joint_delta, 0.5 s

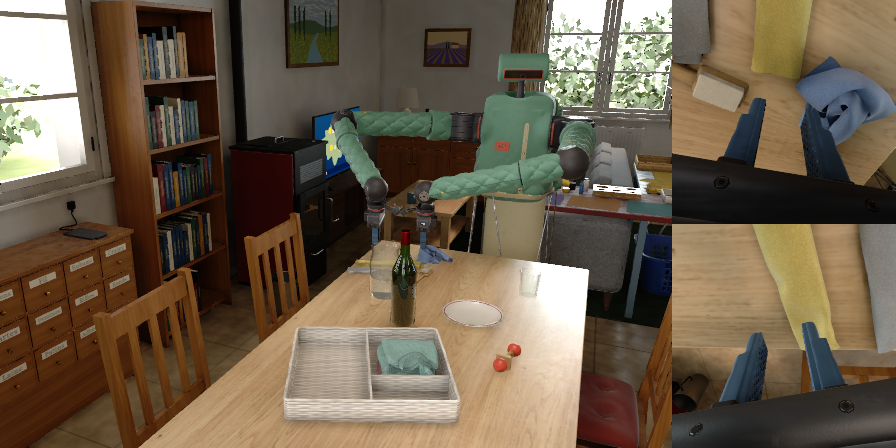R joints 100 60 -121 105 93 -74 -57, 707 -416 105, -13 -3 -99, 98 16 -13, 32. L joints 88 5 -105 90 96 -73 3, 673 -233 102, -13 -3 -99, -98 -16 13, 32. Torso joints 695. Base. Camera 2655 319 811, -87 -40 -30, -42 91 0

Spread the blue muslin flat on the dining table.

R509527499621438529669505 L534561474633445514519501 T503 B500500500
